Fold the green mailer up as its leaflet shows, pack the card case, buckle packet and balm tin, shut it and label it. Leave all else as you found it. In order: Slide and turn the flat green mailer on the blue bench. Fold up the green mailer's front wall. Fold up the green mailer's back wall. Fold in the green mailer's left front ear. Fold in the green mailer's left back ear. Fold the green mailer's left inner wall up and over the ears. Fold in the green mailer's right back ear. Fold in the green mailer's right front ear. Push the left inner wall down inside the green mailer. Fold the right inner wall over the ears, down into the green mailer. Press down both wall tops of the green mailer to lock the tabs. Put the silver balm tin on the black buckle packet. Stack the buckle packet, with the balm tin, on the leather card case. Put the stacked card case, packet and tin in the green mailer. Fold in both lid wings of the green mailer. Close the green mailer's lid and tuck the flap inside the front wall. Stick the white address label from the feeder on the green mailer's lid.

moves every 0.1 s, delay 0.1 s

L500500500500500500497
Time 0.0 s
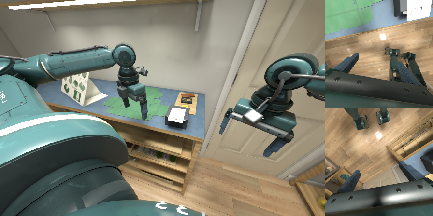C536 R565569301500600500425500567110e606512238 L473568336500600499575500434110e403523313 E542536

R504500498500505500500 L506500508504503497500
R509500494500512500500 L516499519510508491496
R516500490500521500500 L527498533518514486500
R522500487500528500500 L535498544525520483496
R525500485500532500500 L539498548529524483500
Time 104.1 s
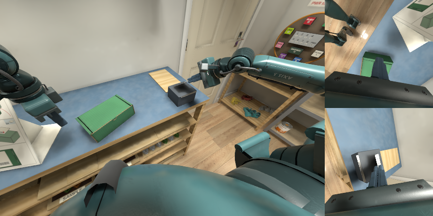C546 R534567365446565553468426559000e623535289 L419573300496600503420496560000e379511237 E478546

R467473485500492500500
R451488481500489500500e484483525
R444497480500488500500
R444498481500490500500
R444502481500491500500
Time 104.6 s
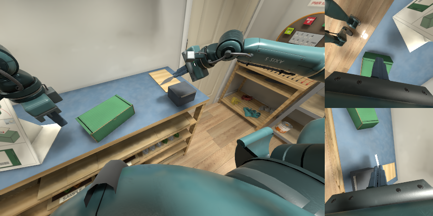C546 R513557356438566543458426553000e616528300 L419573300496600503420496560000e379511237 E478546

R443503481500493501500
R443504482500494501500e459485533
R442504482500494500500e455484532
R443505483500495500500e451486529
R443504483500495501500e449490525
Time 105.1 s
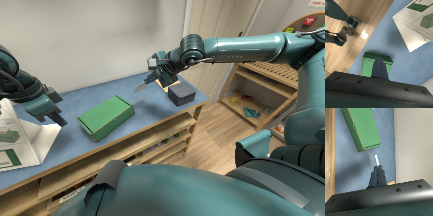C546 R482559347433566535452426547000e596519318 L419573300496600503420495560000e379511237 E478546

R443505483500495501500e447494522
R444504483500495500500e446496518
R443505483500495500500e444497514
R446504484500495500500e446498509
R457503487500496500500
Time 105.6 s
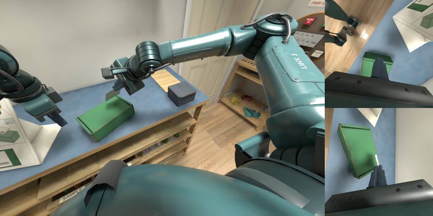C546 R452561337430566528448426543000e567515328 L419572300496600503420495560000e379511237 E478546

R472502492501498501500
R487501497501499501500
hold
hold
hold
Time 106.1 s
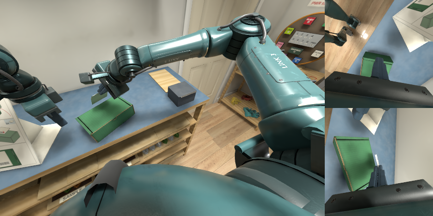C546 R441562334429565527447426541000e554516330 L419573300496600503420495560000e379511237 E478546

hold
hold
R500499501
hold
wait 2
R501506500 L500501507
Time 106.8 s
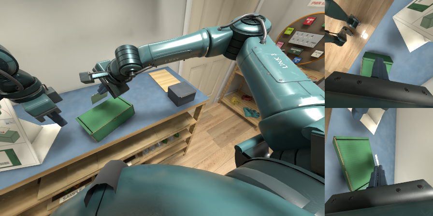C546 R442562334429565527447426541000e554516330 L419573300497600503420496560000e379511237 E478546

R502512499 L500503515
R505518498 L501504524500501500500
R507520496 L501505529
R510522493 L500506530
R510520492 L500505529
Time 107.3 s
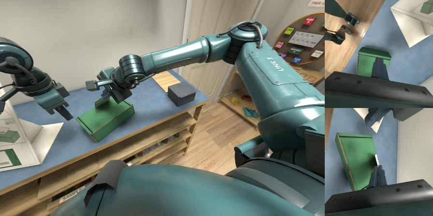C546 R443569333429565527447426541000e555520331 L419574309497600503421496561000e382512244 E478546

R508516493 L500504523500501500500
R505511496 L500503516
R503505498 L500501508
hold
R500500500
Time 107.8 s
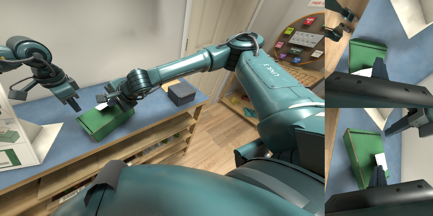C546 R447576331429565527447426541000e558525331 L419576320497600502421496561000e386513252 E478546

hold
L501501501
R500504500e499499500 L506502508
R501508500 L512504518
R502512499 L518507529
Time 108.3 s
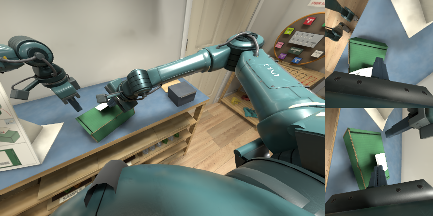C546 R447577331429565527447426541000e558525331 L420576321497600503421496561000e387513254 E478546

R502514499 L523510535
R502512499 L526514536
R501508500 L524518533
L515521520
R500501500500500500518 L506522507e507508507
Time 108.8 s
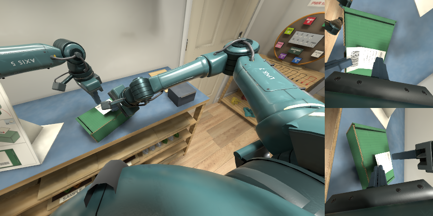C546 R448582330429565527447426541000e558529332 L431582338497600502421496561000e400518270 E478546

L500517501
R501500499 L500511500
R504500496 L500509500
R508501494
R513501491
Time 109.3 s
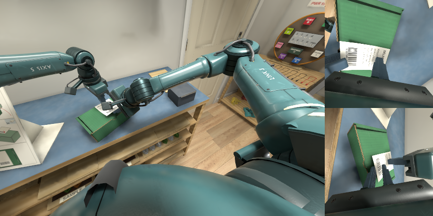C546 R449582330429565527447426541018e558529332 L432588340496600503421495561000e402520273 E478546

R517499490499500500513
R523491495497500497500e520485496
R529483507495500494525e525471492 L500508500
R533482524493500490500e529471490 L500501499
R534485538490500487518e527482490 L501493498
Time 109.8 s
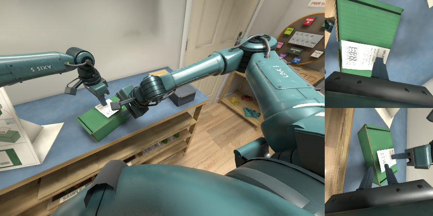C546 R459579327432569525444429543037e568524330 L432588340496600503421495561000e402520273 E478546

R536485546488500485500e521490492 L509491493
R535484543488500485508 L517493487
R528486534490500488500 L515504489
R520492523493500492500 L507514495
R510496512497500496500 L501515499
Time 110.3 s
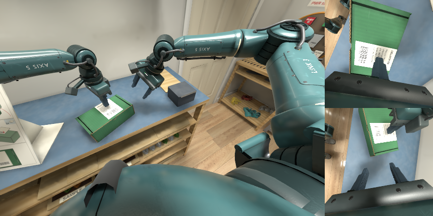C546 R477571347450586510430454555060e577519327 L437586336496600503421495561000e402518271 E478546

L500509499
L500510499
L500509499
L501501499
L502492498
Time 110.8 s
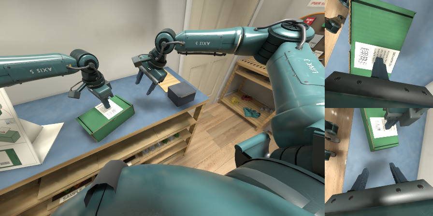C546 R480570350453588508429457556060e577519327 L437588336496600503421495561000e402519272 E478546

L510490492
L517493487
R500500500 L515505489
L507514495
L501515498
